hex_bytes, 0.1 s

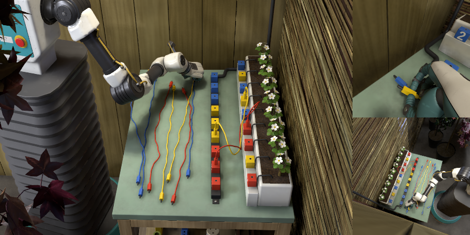R 24 1227 1711, -15 90 41, 94 0 34, 0, tips 18 38 106, 19 60 107, 7 44 66, -10 42 59, -22 41 54. Base. Camera 1242, -2 65 76, 100 4 0

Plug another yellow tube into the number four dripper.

7FA7FC81E8157F17F7FED80080F7FE8067F3800800800800800800800800800800800800800
